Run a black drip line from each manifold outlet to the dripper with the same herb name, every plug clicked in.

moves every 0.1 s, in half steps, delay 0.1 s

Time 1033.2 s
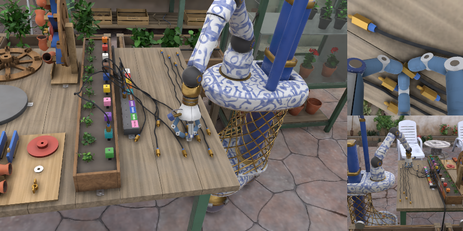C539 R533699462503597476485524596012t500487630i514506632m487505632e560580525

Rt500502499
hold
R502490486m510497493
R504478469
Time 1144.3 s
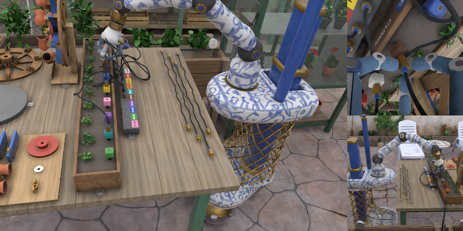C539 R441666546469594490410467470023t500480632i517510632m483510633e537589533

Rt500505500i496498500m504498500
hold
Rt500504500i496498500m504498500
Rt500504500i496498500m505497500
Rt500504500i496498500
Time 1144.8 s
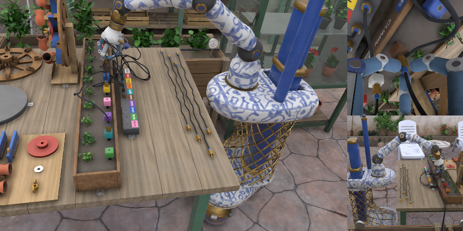C539 R441666546468594490411467470015t500485632i514508632m487508633e537589533

Rt500504500i496498500m505497500
Rt500498500i496497500m500500499
Rt500502498i497498498m504498497
Rt500505496i494496495m508496494
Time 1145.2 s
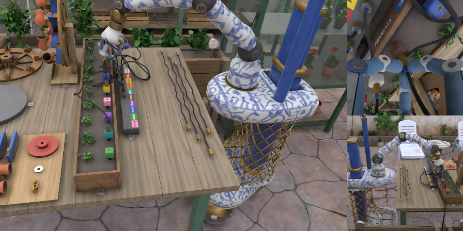C539 R441666546468594490411467470009t500487633i511506633m489506634e537588533

Rt500506496i493496494m509495494
hold
hold
R500488500t500506497
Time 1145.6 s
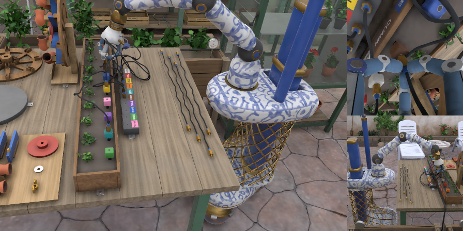C539 R441666546468594490411467470009t500487632i510506633m489506633e537589533

R503478498
R518480491499500498500t500507496m509495493
R532488486498500497500t500506496
R538490484499500496500
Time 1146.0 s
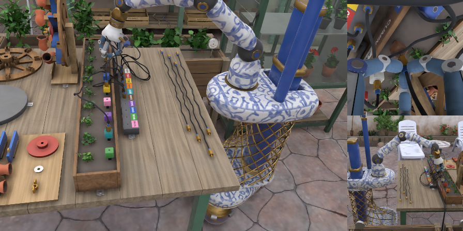C539 R442663545469594490410467470009t500487633i510506633m489506633e539587532

R536492485499500496500
R522498489
R505504496m509495494
R482506506
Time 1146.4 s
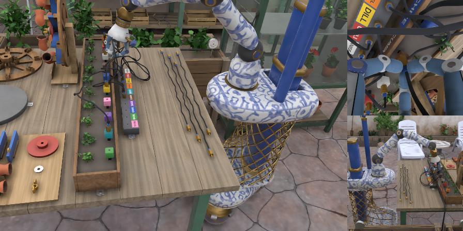C539 R449662542471595489410469470009t500487633i510506633m489506633e544582531

R467502512
R461500514
R464500515
R478500511
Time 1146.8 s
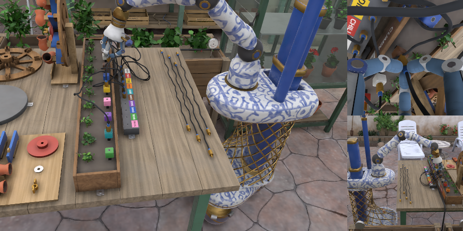C539 R443662544471595489410469470009t500487633i510506633m489506633e539586533

hold
R500498500
hold
hold
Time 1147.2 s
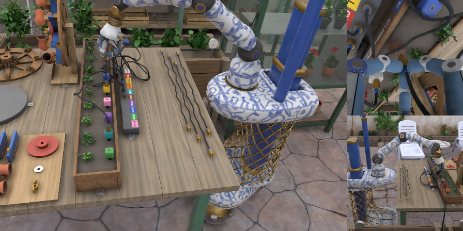C539 R441662545471595489410469470009t500487633i510506633m489506633e536589534

R501496502
R502494506
R506496521
R509500536
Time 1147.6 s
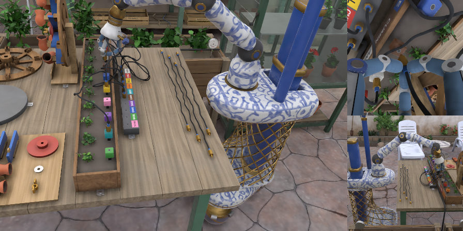C539 R441662546471595489410469470009t500487633i510506633m489506633e537588534

R507514530
R509526516
R520522500
R533506490
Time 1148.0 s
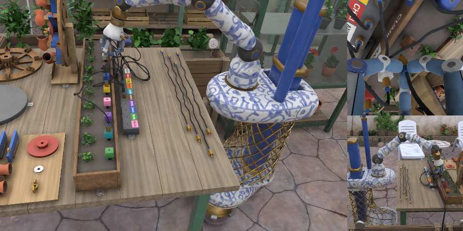C539 R443665552471595489410469470009t500487633i510506633m489506633e537588536

R538498484e528476481
R535496486
R515484494t500507496i492495494m510495493
R494470499i493496494m509495493
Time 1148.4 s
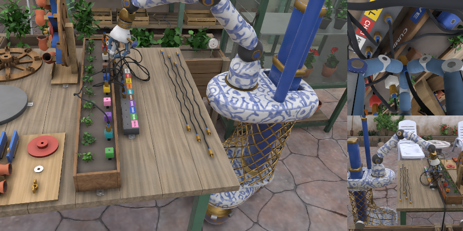C539 R450665549471595489410469470009t500487633i510506633m489506633e543583534

R476478495
R466494488
R461502484
R464504485
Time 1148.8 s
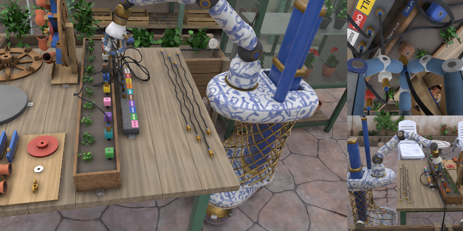C539 R445661547471595489410469470009t500488633i511506633m490506633e540585534

R478502491
hold
hold
hold
